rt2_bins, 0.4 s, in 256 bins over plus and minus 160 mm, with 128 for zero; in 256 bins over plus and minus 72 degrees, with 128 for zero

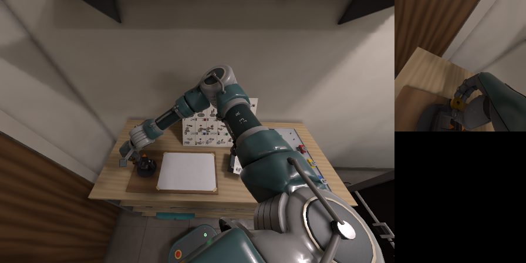R 540 77 125, -1 0 -100, 73 68 0, 18, tips 14 32 124, 24 65 125, 6 63 125, -10 42 56, -22 42 51. Base. Head -29 50. Camera 123 -40 702, 56 -31 -77, -49 -87 0

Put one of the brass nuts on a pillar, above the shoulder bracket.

0 128 129 129 128 128 71 247 128 128 128 128 128 128 128 128 128 128 128 128 128 128 128 128 128 128 128 128
